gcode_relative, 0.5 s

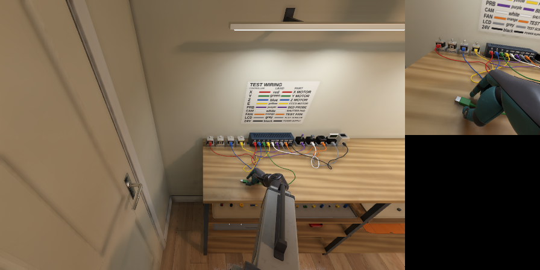R 544 -279 874, 28 42 -86, 84 -54 0, 11, tips 15 26 123, 15 68 123, 6 37 87, -9 32 78, -18 32 70. Base. Camera 35 145 1704, 74 -23 -64, -30 -95 0

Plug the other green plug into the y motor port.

G91 G1 X1.6 Y3.3 Z-9.4 A0.0 B0.0 C0.0 S0.6
M100 (thumb) -0.1 4.8 -1.1
M100 (index) 0.5 -2.7 -1.0
